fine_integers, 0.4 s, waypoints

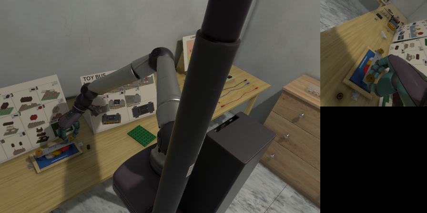R 535 139 837, 0 1 -100, -3 100 1, 17, tips 14 32 124, 25 65 125, 6 62 125, -10 43 56, -22 42 51. Base. Camera -192 380 1621, 53 -59 -61, -66 -74 14
53513,13910,83688,459,-31394,-134,1664,1447,3193,12431,2469,6501,12550,579,6212,12459,-985,4307,5608,-2189,4164,5113,0,0,0

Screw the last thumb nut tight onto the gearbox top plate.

53510,13839,83607,457,-31394,-128,167,1649,3573,12369,2285,6038,12491,582,6363,12498,-997,4252,5725,-2089,4064,5213,-1,-24,0
